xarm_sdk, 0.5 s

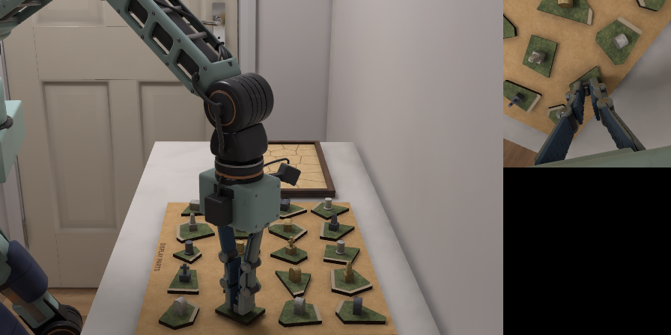R 460 -454 44, 0 0 -100, 63 -77 0, 11. Base. Camera 331 -1270 553, 16 92 -36, 99 -17 1
arm.set_servo_cartesian([460.4, -454.0, 44.2, -180.0, -0.3, 39.2])
arm.set_gripper_position(70)
base.move(0.0, 0.0, 0.0)

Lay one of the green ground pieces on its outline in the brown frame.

arm.set_servo_cartesian([475.9, -373.9, 92.5, -179.9, -0.2, 23.4])
arm.set_gripper_position(55)
base.move(-0.1, -0.2, 0.0)
